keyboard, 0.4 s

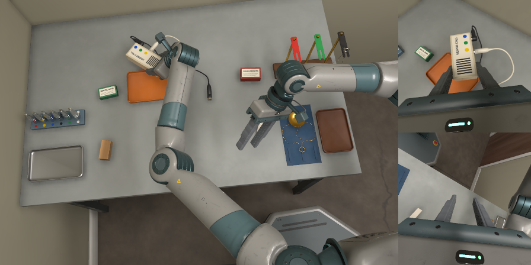R 85 1043 293, -41 79 -46, -77 -57 -28, 49. L -232 1148 630, -51 79 35, 57 1 82, 64. Camera 1227, -6 95 30, 100 6 0

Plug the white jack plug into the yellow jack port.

L> d5 f11 s31 i1 q16 x10
